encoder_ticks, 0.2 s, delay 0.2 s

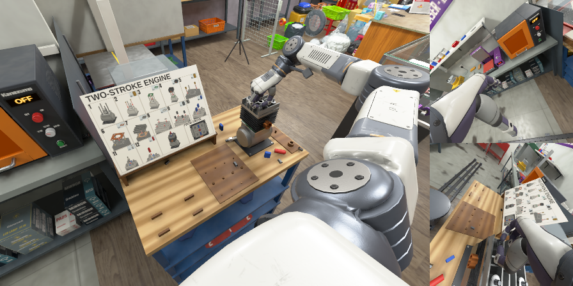R joints 54 87 -60 64 129 -83 -91, 426 -602 236, 1 2 -100, 44 90 2, 4, tips 17 32 107, 19 59 108, 7 44 64, -10 42 58, -22 41 52. L joints -7 88 55 110 93 -100 19, 394 467 515, 0 0 -100, -100 0 0, 96, tips 15 12 123, 21 -106 124, 4 -106 125, -13 -107 122, -28 -104 102. Torso joints 774. Base. Head -44 47. Camera 107 -56 685, 49 -48 -73, -70 -72 0
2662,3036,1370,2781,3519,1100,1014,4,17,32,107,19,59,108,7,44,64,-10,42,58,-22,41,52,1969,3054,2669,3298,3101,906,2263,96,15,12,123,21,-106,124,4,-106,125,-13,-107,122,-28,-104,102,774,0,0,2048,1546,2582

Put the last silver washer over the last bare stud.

2662,3036,1370,2781,3519,1101,1014,4,17,32,107,19,59,108,7,45,64,-10,42,58,-21,41,53,1969,3054,2669,3298,3101,906,2263,96,15,12,123,21,-106,124,4,-106,125,-13,-107,122,-28,-104,102,774,0,0,2048,1547,2582
